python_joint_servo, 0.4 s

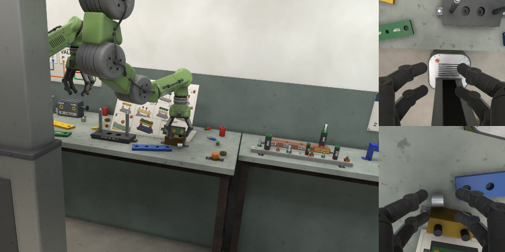R joints 18 -8 51 55 139 120 18, 487 -328 66, 0 -1 -100, -23 97 -1, 37, tips 18 -26 146, 18 27 147, -18 26 146, -18 -26 147. L joints -20 -45 93 70 105 165 -145, 379 86 237, 0 0 -100, 0 -100 0, 40, tips 18 28 147, 18 -28 146, -18 -28 146, -18 28 146. Torso joints 794. Base. Camera -720 -613 499, 94 19 -30, 22 -97 7
right.servo_j([0.305, -0.140, 0.888, 0.953, 2.421, 2.090, 0.321])
right.gripper.move(0.037)
right.move_thumb(0.018, -0.026, 0.146)
right.move_index(0.018, 0.027, 0.147)
right.move_middle(-0.018, 0.026, 0.146)
right.move_ring(-0.018, -0.026, 0.147)
left.servo_j([-0.356, -0.779, 1.625, 1.220, 1.831, 2.876, -2.525])
left.gripper.move(0.040)
left.move_thumb(0.018, 0.028, 0.147)
left.move_index(0.018, -0.028, 0.146)
left.move_middle(-0.018, -0.028, 0.146)
left.move_ring(-0.018, 0.028, 0.146)
torso.move(0.794)
base.move(0.000, 0.000, 0.000)

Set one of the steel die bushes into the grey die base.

right.servo_j([0.331, -0.101, 0.808, 0.919, 2.481, 1.985, 0.285])
right.gripper.move(0.029)
right.move_thumb(0.018, -0.024, 0.147)
right.move_index(0.018, 0.024, 0.147)
right.move_middle(-0.018, 0.025, 0.147)
right.move_ring(-0.018, -0.025, 0.147)
